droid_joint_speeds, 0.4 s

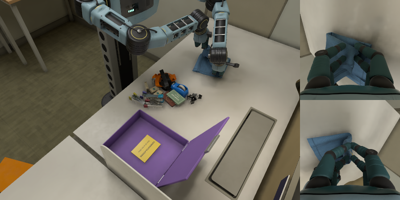R joints 73 -8 -87 77 -98 63 148, 358 242 876, -11 50 -86, -39 78 50, 0, tips 19 -3 132, 19 6 133, -19 8 132, -19 -8 132. L joints 79 23 -107 71 -108 102 -14, 493 254 789, -17 59 -79, 35 -71 -61, 18, tips 19 17 131, 19 -17 131, -19 -17 131, -19 17 131. Torso joints 653. Base. Camera 913 -600 1563, -49 41 -77, 65 76 0

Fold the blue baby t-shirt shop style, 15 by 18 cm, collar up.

[0.00, 0.00, 0.00, 0.00, 0.00, 0.00, 0.00, 1.00, 0.000, 0.000, 0.000, 0.000, 0.000, 0.000, 0.000, 0.000, 0.000, 0.000, 0.000, 0.000, -0.01, -0.03, 0.00, -0.04, 0.00, 0.00, -0.01, 0.97, 0.000, -0.013, 0.002, 0.000, 0.003, 0.004, 0.000, 0.003, 0.004, 0.000, -0.003, 0.004, 0.000, 0.000, 0.000, 0.000]
